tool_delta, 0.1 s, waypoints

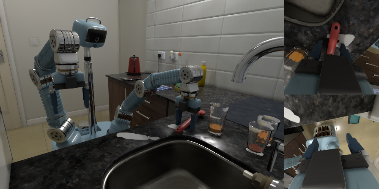R -248 212 546, 0 100 0, -82 0 -57, 94. L 196 323 644, 0 100 0, -72 0 70, 59. Camera 340, 1 28 96, 100 -2 0

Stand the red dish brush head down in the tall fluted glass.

R500500501500500500500 L500500499500500500460
